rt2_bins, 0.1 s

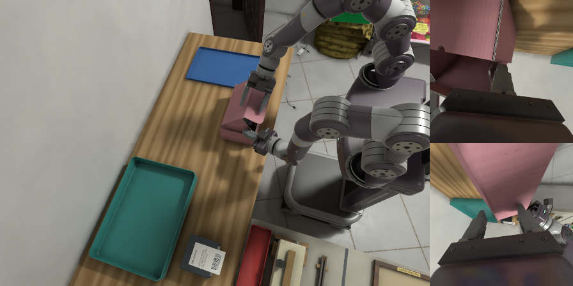R 480 40 213, 19 59 -79, -96 -4 -26, 67. L 479 117 121, 86 -34 -38, 37 93 0, 0. Base. Camera 357 572 1056, 22 -37 -90, -94 -32 -11

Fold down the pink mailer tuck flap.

0 128 127 123 128 126 126 83 128 128 127 128 128 128 255 128 128 128
